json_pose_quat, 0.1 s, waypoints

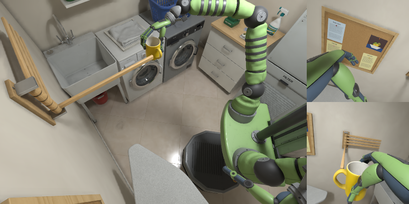R 675 -257 1427, 17 53 -83, 87 32 38, 86, tips 15 -8 143, 23 95 142, 6 92 143. L 407 378 1542, 73 -22 -64, -36 -93 -9, 118, tips 15 27 141, 23 -110 144, 6 -110 144. Camera 570 398 2012, 9 -49 -87, -99 -15 -1
{"right": {"position": [0.675, -0.257, 1.427], "rotation": [0.076, -0.510, -0.809, -0.282], "gripper": 0.086, "thumb": [0.015, -0.008, 0.143], "index": [0.023, 0.095, 0.142], "middle": [0.006, 0.092, 0.143]}, "left": {"position": [0.407, 0.378, 1.542], "rotation": [0.038, 0.887, -0.186, 0.421], "gripper": 0.118, "thumb": [0.015, 0.027, 0.141], "index": [0.023, -0.110, 0.144], "middle": [0.006, -0.110, 0.144]}}

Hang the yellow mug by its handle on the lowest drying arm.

{"right": {"position": [0.676, -0.253, 1.429], "gripper": 0.072, "thumb": [0.016, 0.023, 0.145], "index": [0.022, 0.068, 0.141], "middle": [0.006, 0.073, 0.138]}, "left": {"rotation": [0.038, 0.887, -0.186, 0.422]}}
